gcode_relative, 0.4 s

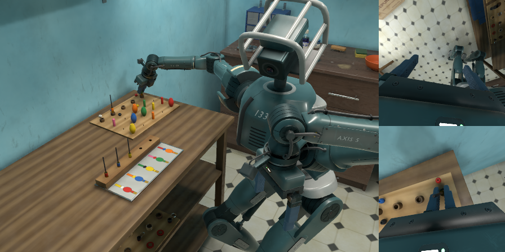R 338 -766 49, 26 -43 -87, -85 -53 1, 12. L 270 379 281, 0 0 -100, 0 -100 0, 110. Base. Camera 611 828 822, -27 -80 -53, -94 33 -2

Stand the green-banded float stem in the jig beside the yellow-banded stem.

T1 G91 G1 X-0.5 Y0.7 Z7.5 A0.0 B0.0 C0.0 S0.0
